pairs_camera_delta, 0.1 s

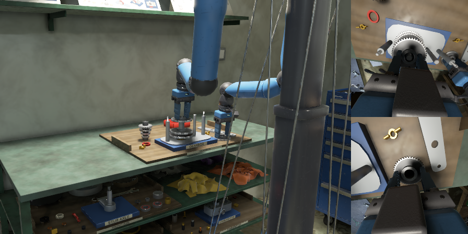R 230 86 1667, -7 95 30, 82 -12 56, 56. L 28 -6 1550, -7 95 30, 82 -12 56, 42. Base. Camera 483, 1 -98 -22

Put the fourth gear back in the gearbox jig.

R: position x=+0 y=+1 z=+0 grip=-40 | L: position x=+0 y=+16 z=+4 rotation rx=+0.1 ry=+0.0 rz=+0.0 grip=-10 | base forward=+0 left=+0 turn_left=+0.0
